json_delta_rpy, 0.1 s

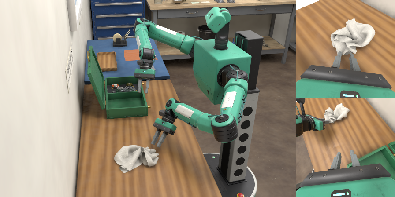R 510 9 193, 25 51 -82, 90 -44 0, 30. L 521 314 48, 58 40 -71, 49 -87 -9, 27. Base. Camera 912 1648 1064, -22 -85 -48, -97 26 -1

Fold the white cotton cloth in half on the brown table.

{"left": {"position": {"x": 5.6, "y": 3.7, "z": -5.8}}}
